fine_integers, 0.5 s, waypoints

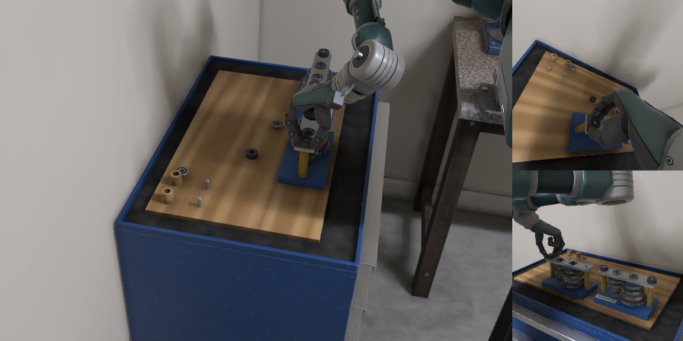R 421 -45 123, 3 -2 -100, 92 -39 4, 19, tips 15 30 124, 24 64 125, 6 64 125, -10 43 56, -22 42 51. Base. Camera 334 950 831, 14 -77 -62, -98 -21 3
42065,-4486,12336,25914,17180,282,1911,1490,2961,12429,2383,6352,12477,607,6392,12454,-986,4250,5598,-2180,4163,5121,0,0,0

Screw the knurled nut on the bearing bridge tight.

42024,-4694,12274,15607,27052,269,2601,1419,2597,12473,2398,6656,12489,604,6739,12486,-998,4191,5611,-2121,4124,5202,3,-10,0
